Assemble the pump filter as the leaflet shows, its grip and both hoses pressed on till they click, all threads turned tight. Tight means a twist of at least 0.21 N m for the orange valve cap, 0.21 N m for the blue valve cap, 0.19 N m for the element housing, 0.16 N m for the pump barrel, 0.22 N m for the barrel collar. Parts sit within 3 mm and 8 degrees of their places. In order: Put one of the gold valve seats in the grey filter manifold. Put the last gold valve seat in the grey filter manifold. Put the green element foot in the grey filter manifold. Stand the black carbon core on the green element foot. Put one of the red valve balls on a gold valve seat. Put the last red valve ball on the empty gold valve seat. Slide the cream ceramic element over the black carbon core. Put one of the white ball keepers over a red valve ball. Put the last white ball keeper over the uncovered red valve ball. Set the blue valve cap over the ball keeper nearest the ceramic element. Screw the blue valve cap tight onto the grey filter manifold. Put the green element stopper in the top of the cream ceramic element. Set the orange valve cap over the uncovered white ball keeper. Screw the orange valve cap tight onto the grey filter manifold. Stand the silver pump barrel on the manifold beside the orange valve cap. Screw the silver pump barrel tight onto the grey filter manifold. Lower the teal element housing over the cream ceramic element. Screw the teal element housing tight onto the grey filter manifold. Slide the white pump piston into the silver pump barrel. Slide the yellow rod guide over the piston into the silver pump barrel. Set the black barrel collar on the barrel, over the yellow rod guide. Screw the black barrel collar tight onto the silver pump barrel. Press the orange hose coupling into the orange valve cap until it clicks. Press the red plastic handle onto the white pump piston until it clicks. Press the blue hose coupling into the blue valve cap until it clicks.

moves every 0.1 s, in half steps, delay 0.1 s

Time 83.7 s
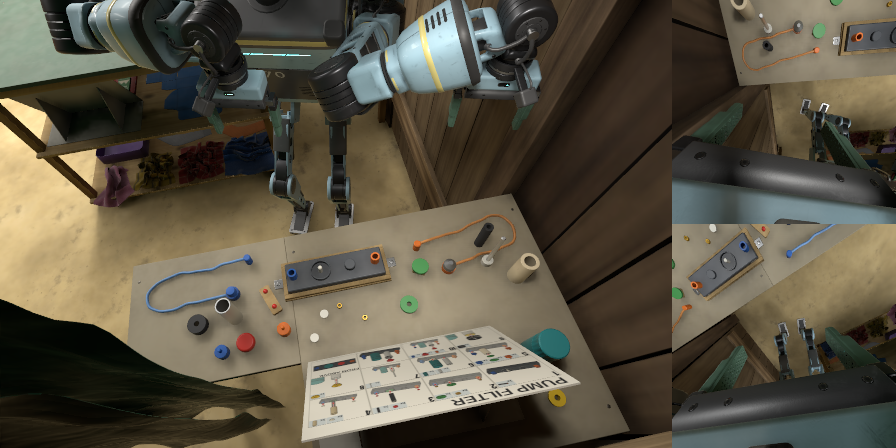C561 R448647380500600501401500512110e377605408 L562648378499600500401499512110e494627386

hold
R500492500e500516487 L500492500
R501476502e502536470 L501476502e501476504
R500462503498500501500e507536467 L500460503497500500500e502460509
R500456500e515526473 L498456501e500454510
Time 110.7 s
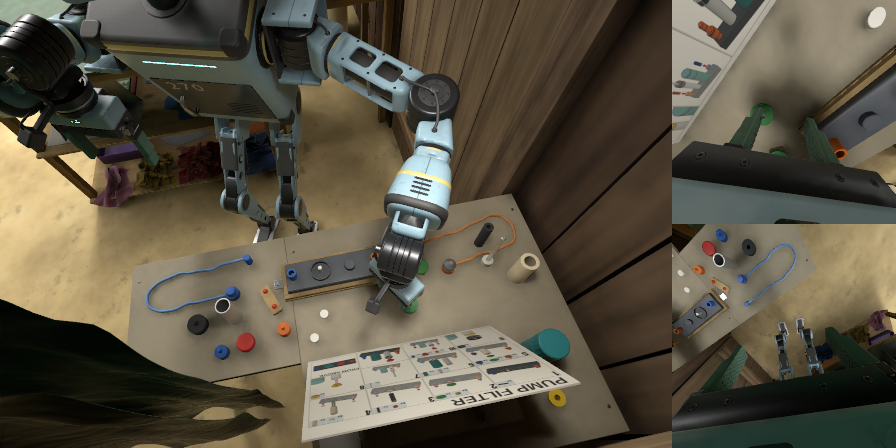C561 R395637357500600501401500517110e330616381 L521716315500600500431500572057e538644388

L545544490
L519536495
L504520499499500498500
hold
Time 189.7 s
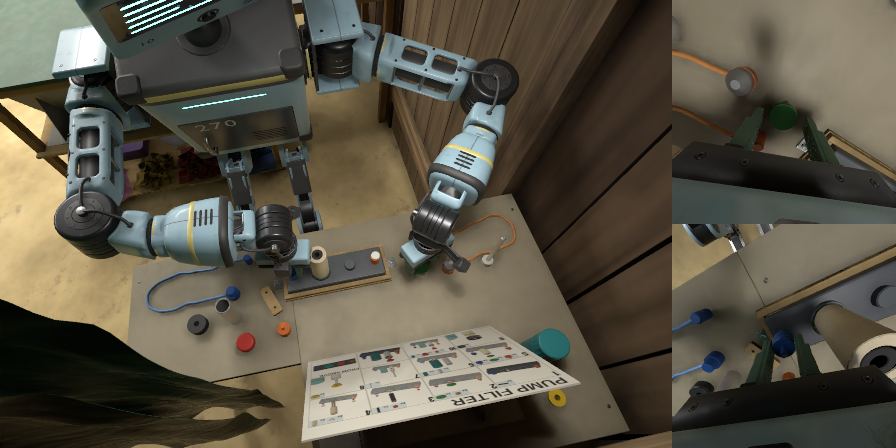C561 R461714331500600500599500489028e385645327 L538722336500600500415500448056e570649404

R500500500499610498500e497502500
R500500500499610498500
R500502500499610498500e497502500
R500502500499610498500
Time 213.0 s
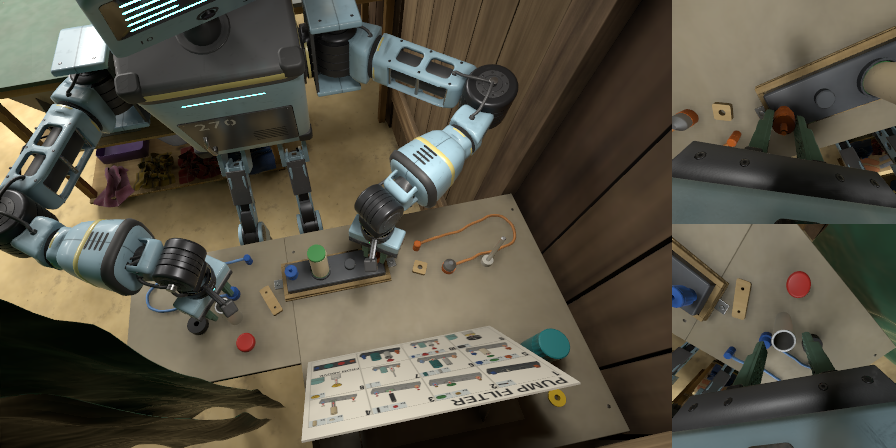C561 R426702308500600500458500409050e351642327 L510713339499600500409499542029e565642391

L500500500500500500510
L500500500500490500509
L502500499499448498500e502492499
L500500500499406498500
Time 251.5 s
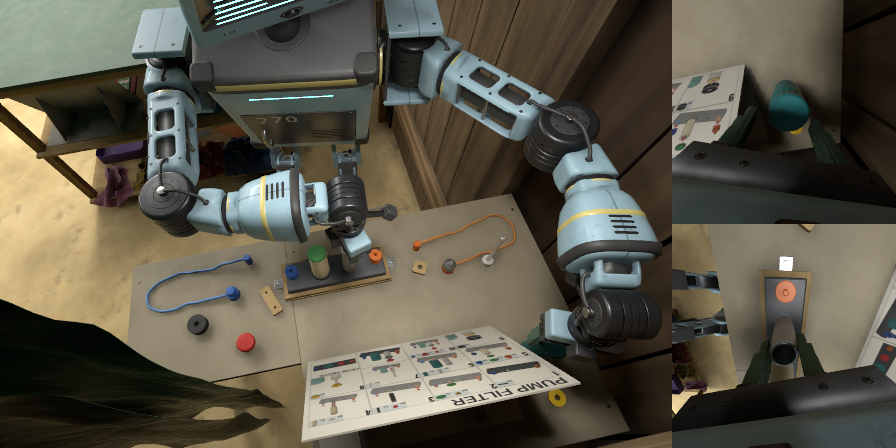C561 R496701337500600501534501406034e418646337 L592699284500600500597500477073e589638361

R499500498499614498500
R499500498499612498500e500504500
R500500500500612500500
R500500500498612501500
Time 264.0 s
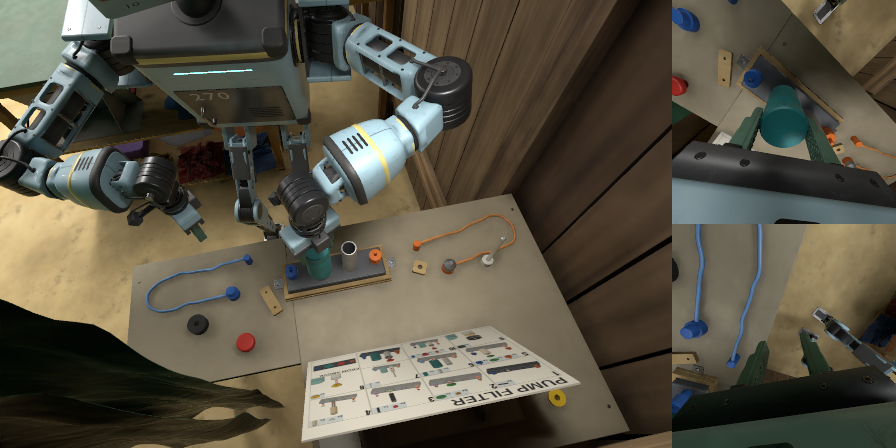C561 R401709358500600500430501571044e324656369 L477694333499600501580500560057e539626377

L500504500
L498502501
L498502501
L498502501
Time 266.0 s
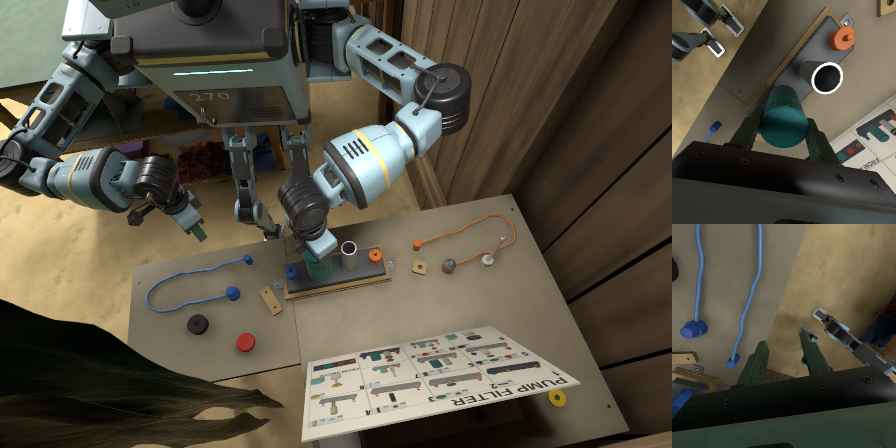C561 R401709358500600500430500571044e324656369 L477696333500600500554500416057e539629377

L496504498502620499500e499504498
L494504499502618499500
L494504499502618499500
L493504501502618499500
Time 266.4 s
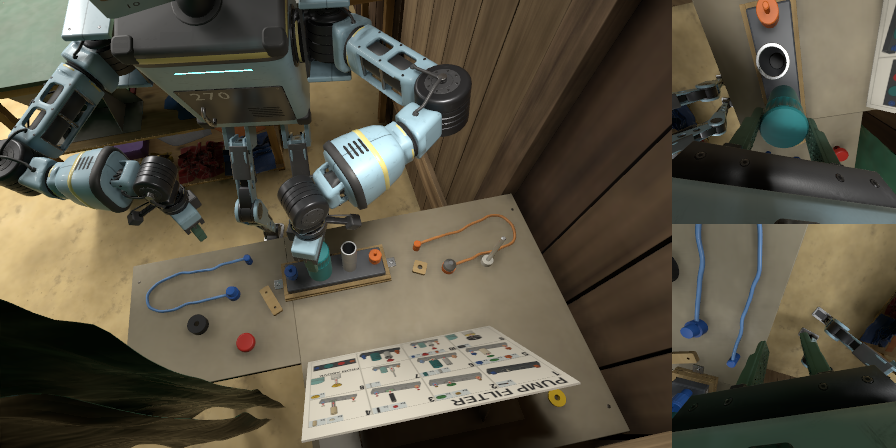C561 R401709358500600500430501571044e324656369 L477696333500600500470500405057e539630377

L493504501502618499500e494500495
L493504501502618496500
L494504502502620496500
L494506502500620497500
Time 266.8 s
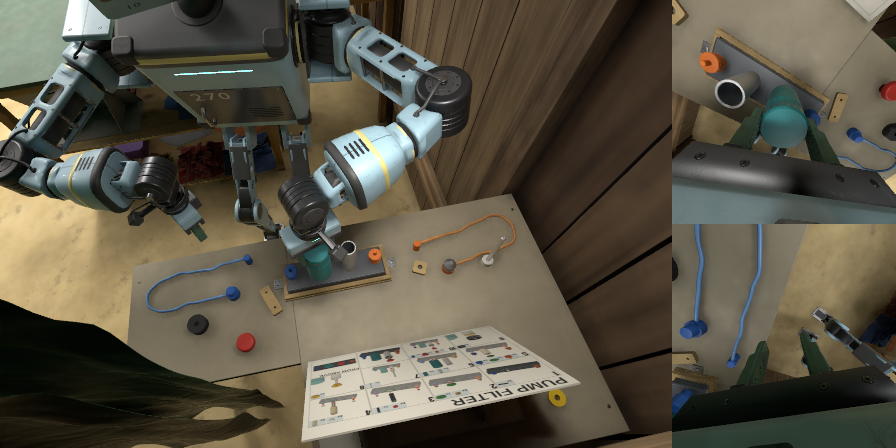C561 R401709358500600500430500571044e324656368 L477696333499600500408499462057e539631377

L495506504502618499500e495500496
L495506504502610496510
L495506504502570496509
L495504504500518497500
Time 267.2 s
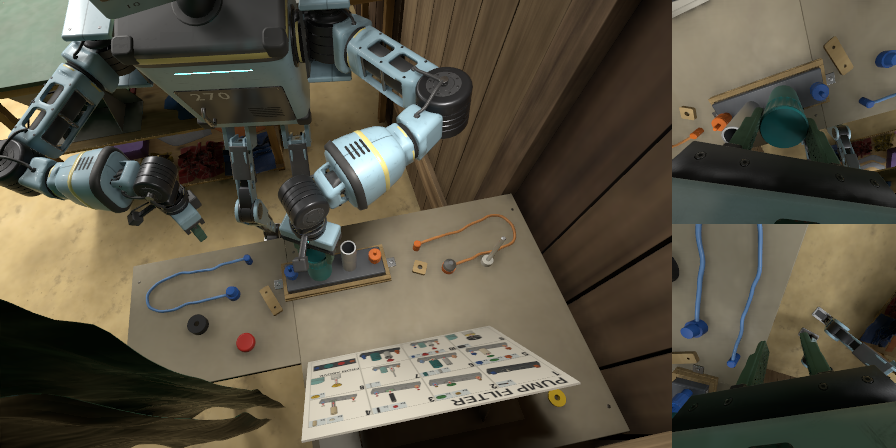C561 R401709357500600500430500571044e324656369 L477696333499600500410499544058e539631377

L500500500499454498500
L504500499499406498500
L503500500498386501500e501494502
L502500499498382501500
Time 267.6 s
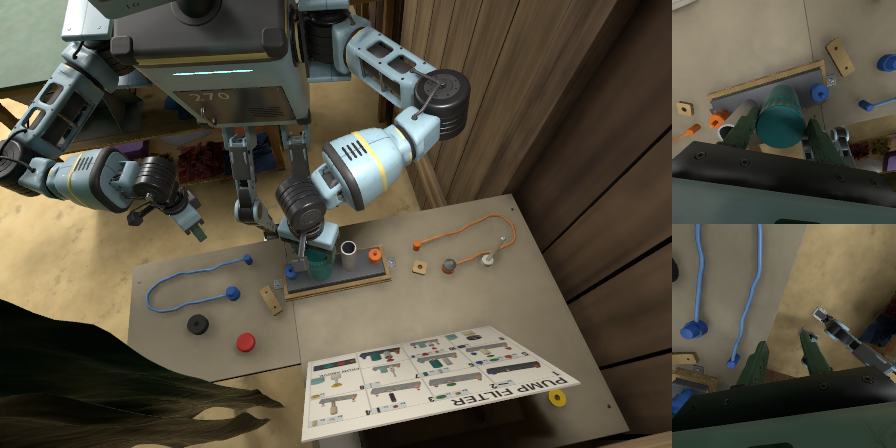C561 R401709358500600500430500571044e324656369 L476697333500600500402500521066e539632376

L500500500498380501500
L500500500498380501500e500498500
L500500500498382501500
L500500500498382501500e496494498
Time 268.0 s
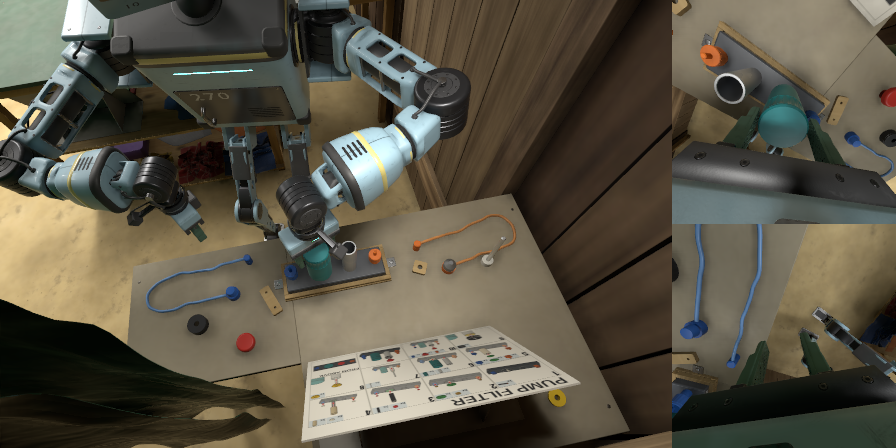C561 R401709357500600500430500571044e324656369 L477696333500600500422500437066e539631377

L500500500498382501500
L500500500498382501500
L500500500498380501500e501494502
L500500500498380501500
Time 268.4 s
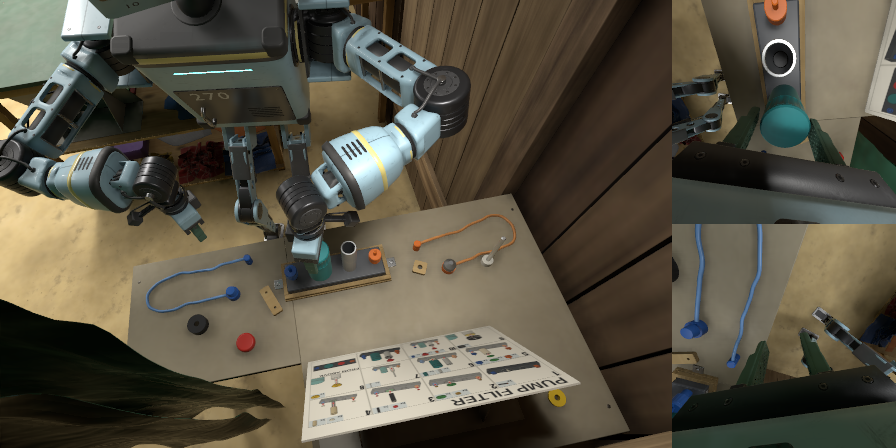C561 R401709358500600500430500571044e324656369 L477697333500600500499500400066e539631377

L500500500498382501500e496494498
L500502500500382500500
L500500500498382501500e497490500
L500500500498382501500
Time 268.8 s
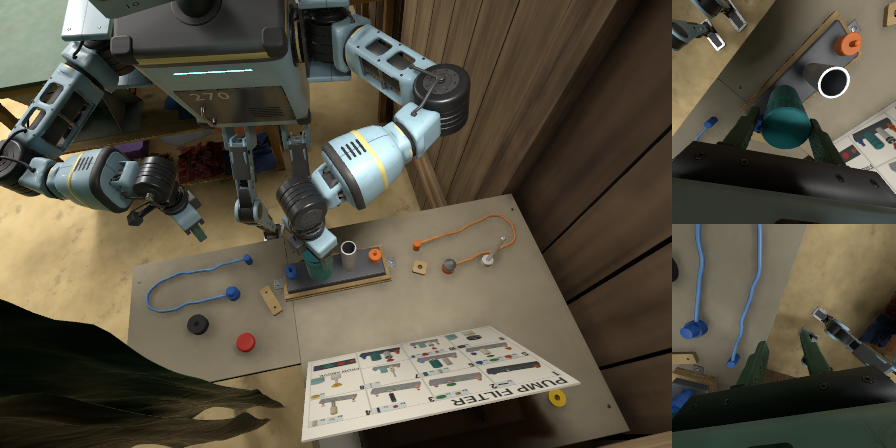C561 R401709358500600500430500571044e324656369 L477697333500600500577500436066e538629377

L500498500498382501500
L500500500498382501500
L500500500498382501500e497490500
L500500500498380501500
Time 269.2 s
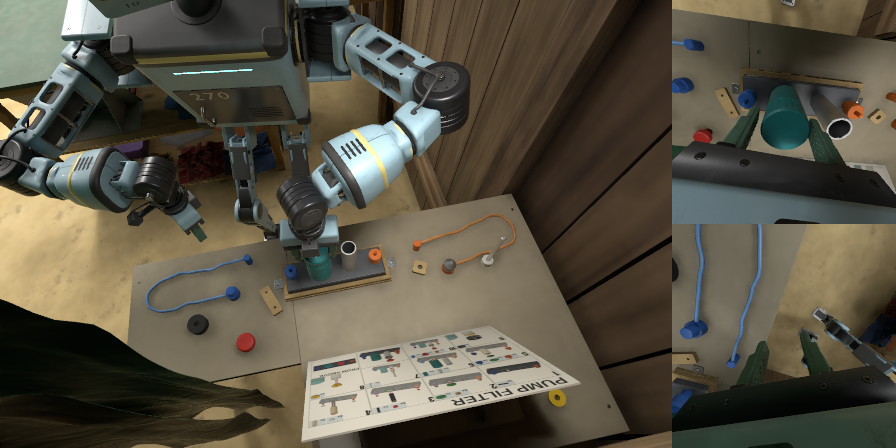C561 R401709358500600500430500571044e324656369 L477696333500600500598500519066e539628377

L500500500500380500500
L500500500500382500500
L500500500498382501500e497490500
L500500500498390501482
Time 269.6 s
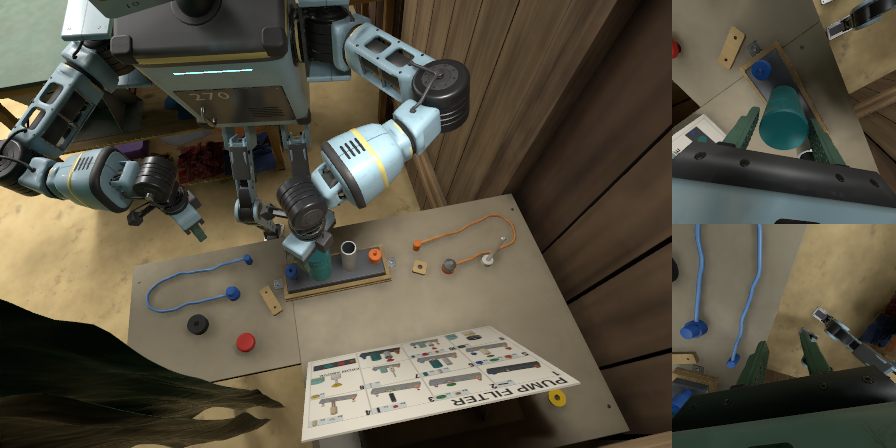C561 R401709358500600500430500571044e324656369 L477696333500600500547500588066e538627377

L500500500500432500500
L500500500500484500500
L501500502500546500500
L501500502502594499500
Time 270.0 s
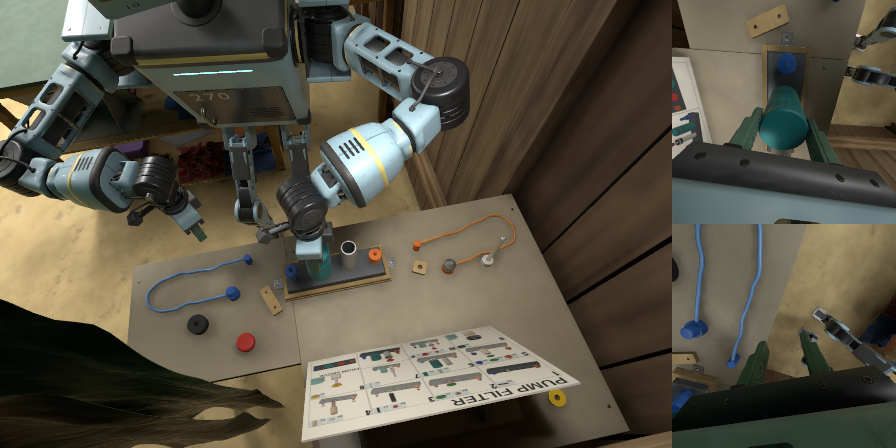C561 R401709357500600500430500571044e324656369 L477696333500600500498500600057e538626377

L501500502502616499500e500500500
L500500500502620499500
L500500500502618499500
L500500500502618499500
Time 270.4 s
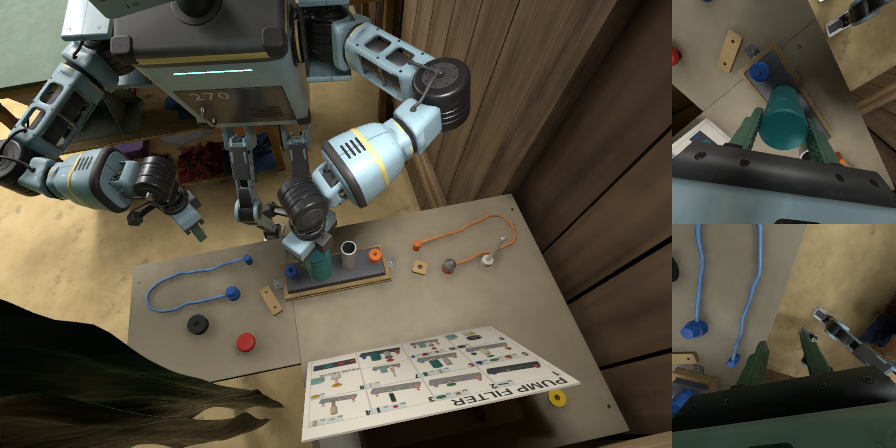C561 R401709357500600500430501571044e324656369 L477697333499600500569501572057e538627377

L500500500500620497500
L499500498500620497500e494502495
L497500500502618496500
L497500500502618496500
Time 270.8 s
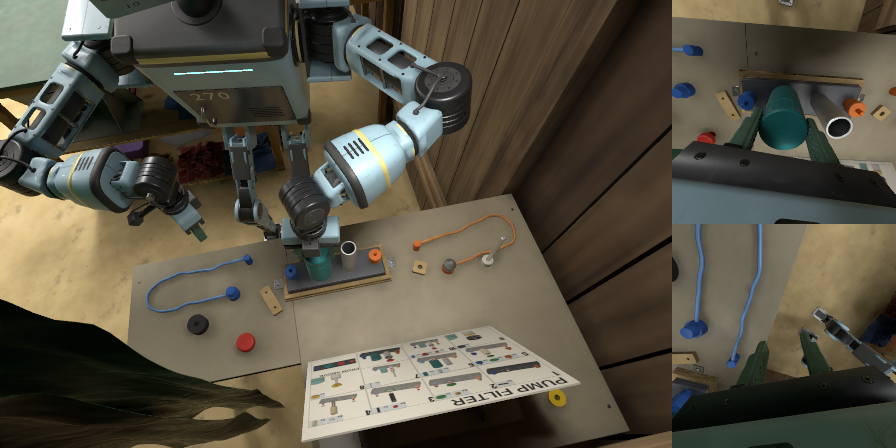C561 R401709358500600500430500571044e324656369 L477697333499600500600501492057e539629377

L497502500500620497500e499504498
L497502500500620497500
L497502500500618497500
L497502500500620497500e494502495
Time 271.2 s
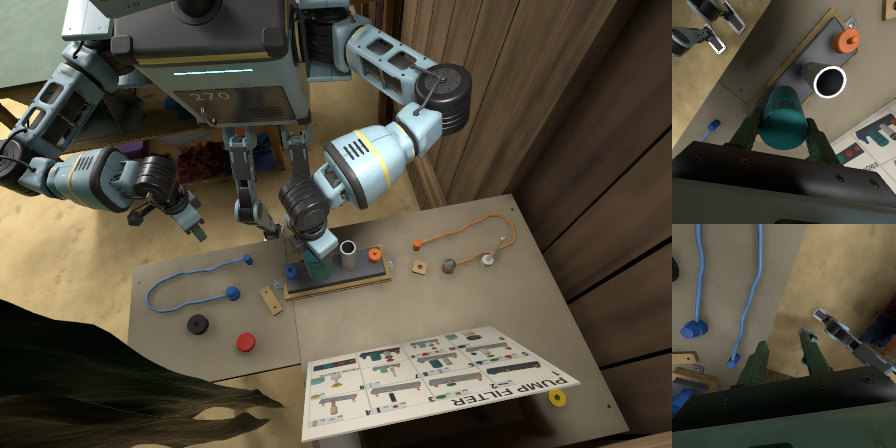C561 R401709357500600500430500571044e324656369 L477696333499600500557501418057e539630377

L496502501500620497500
L496502501500620497500
L496502501502618499500e499504498
L496502501502618499500
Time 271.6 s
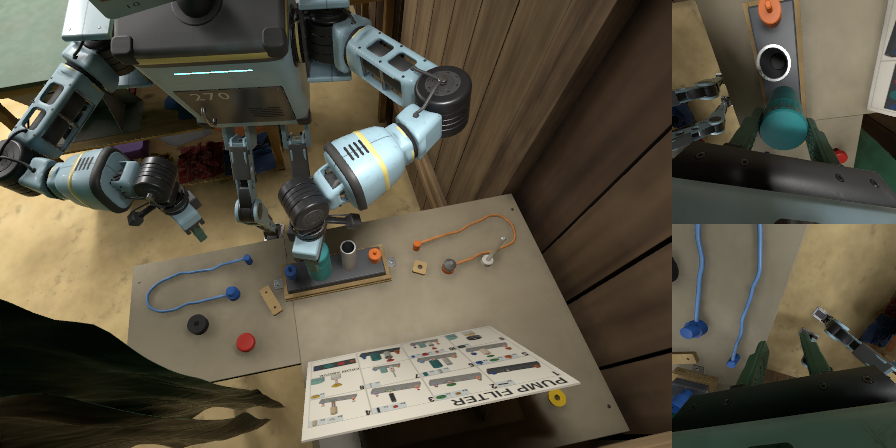C561 R401709357500600500430500571044e324656369 L477697333500600500472500404057e539631377

L494502502502620499500
L494502502500620497500e494502495
L495502504500618497500
L495502504503618498500
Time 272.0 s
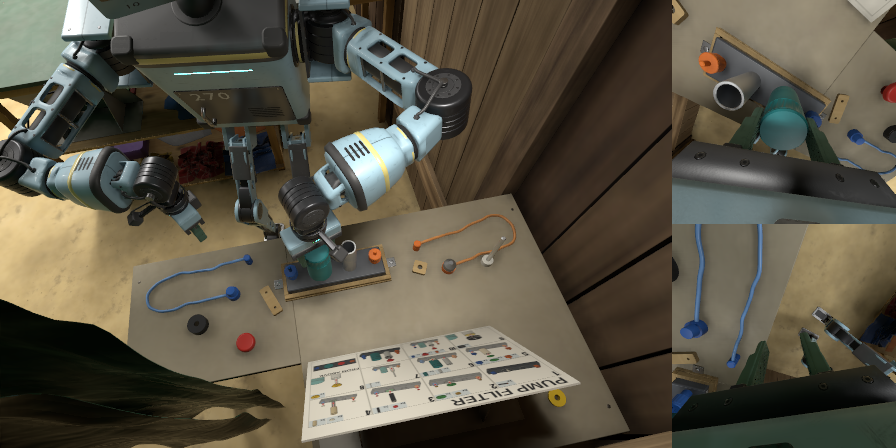C561 R401709357500600500430500571044e324656369 L477697333500600499408499461057e539632377

L497502502503620498500e495498496
L497502502503612498500
L497502502502570499500
L498502501502526499500
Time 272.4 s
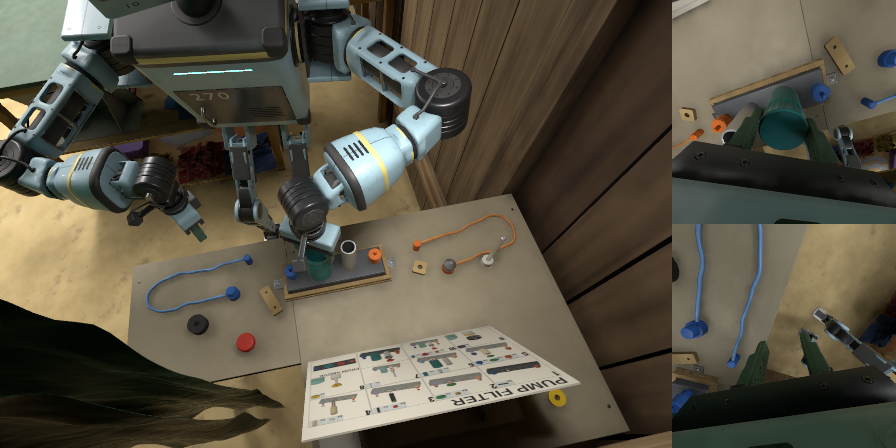C561 R401709357500600500430501571044e324656369 L477697333499600499411500545057e539632377

hold
hold
L500500503500498497510
L500500503500490497509
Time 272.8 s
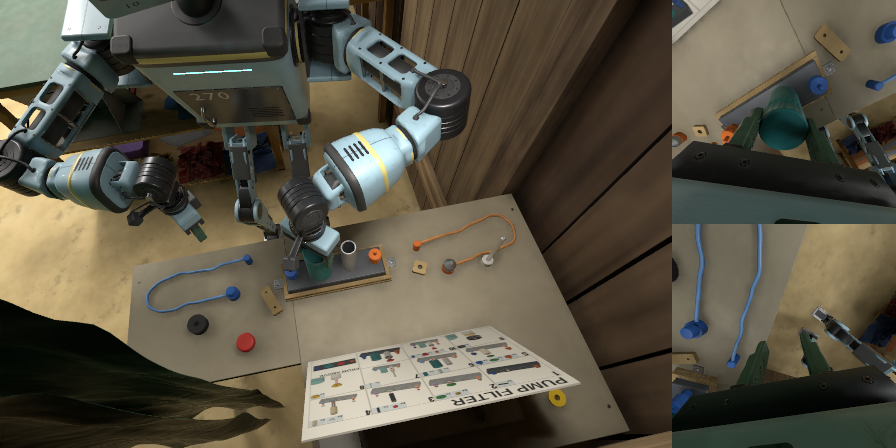C561 R401709357500600500430500571044e324656369 L477697333499600500416500555057e539632377

L500500503500448500500
L500502503500404500500
L498502501500384500500e495494496
L500500500500382500500
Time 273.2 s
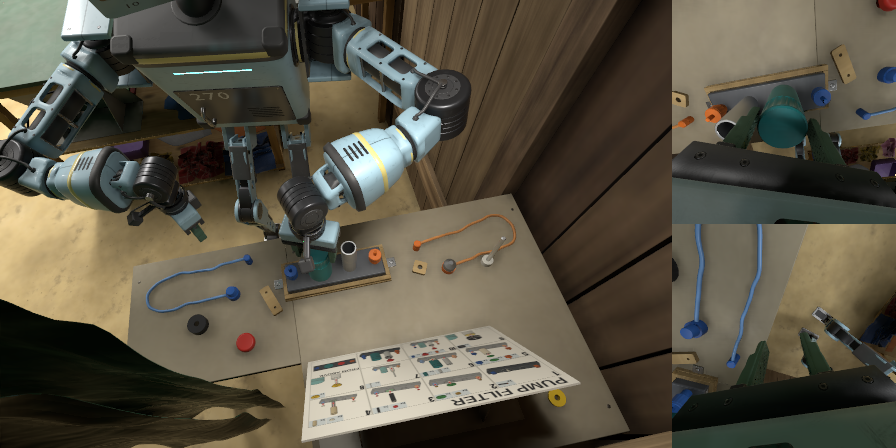C561 R401709358500600500430500571044e324656369 L477697333500600500401500510066e539632377

L500498500498382501500
L500500500498380501500e501494502
L500500500498380501500
L500500500498382501500
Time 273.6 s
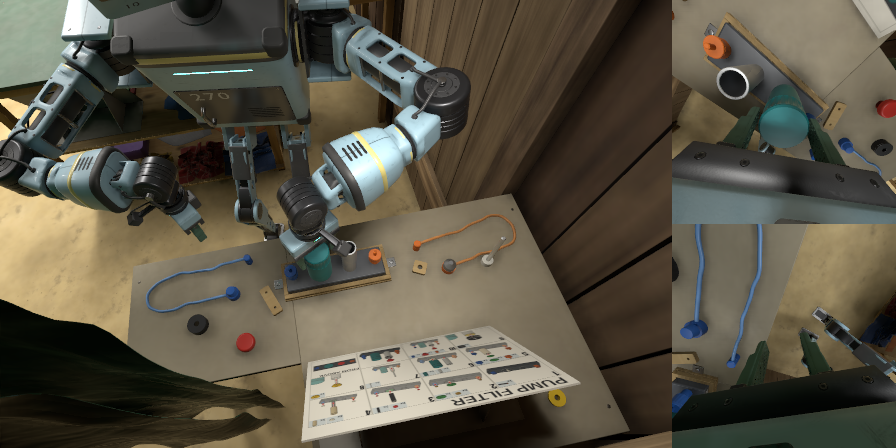C561 R401709358500600500430500571044e324656369 L477697333500600500429500429066e539631377

L500500500500382500500e500498500
L500500500500382500500
L500500500498382501500e497490500
L500500500498380501500
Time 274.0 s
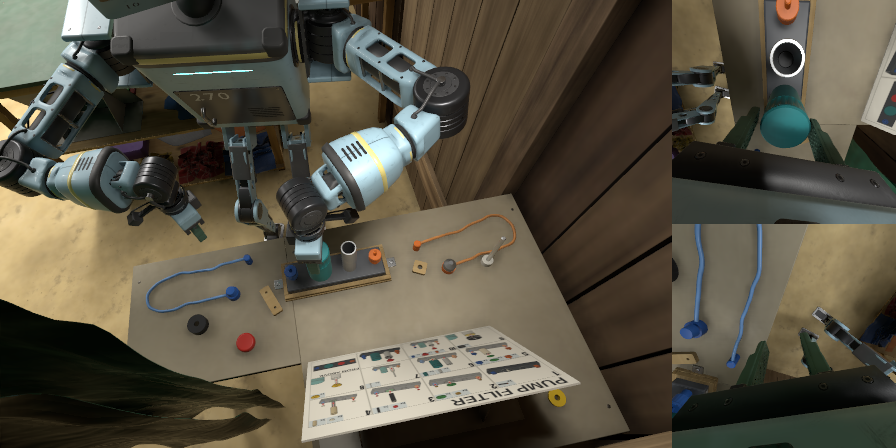C561 R401709358500600500430500571044e324656369 L477697333500600501510501400066e539631376

L500500500498380501500
L500502500498382501500
L500500500497382500500e501492502
L500500500500380500500
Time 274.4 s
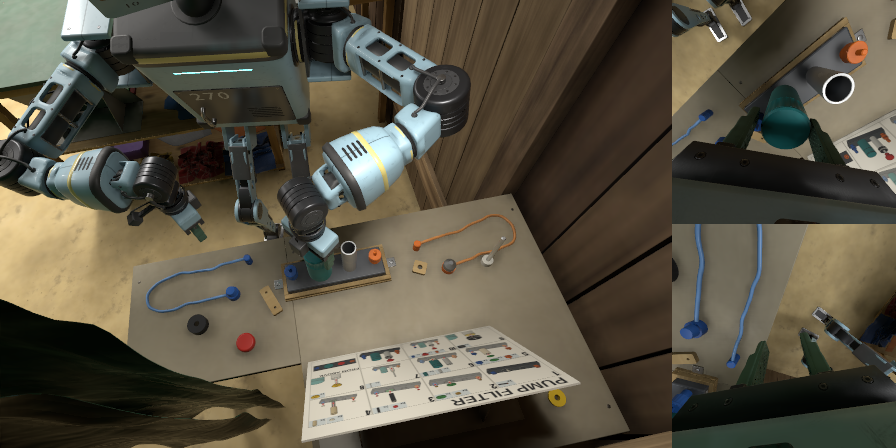C561 R401709357500600500430500571044e324656369 L477697333499600500583500445066e539630377

L500498500498382501500
L500498500498382501500e497492500
L500500500498382501500
L500500500500380500500
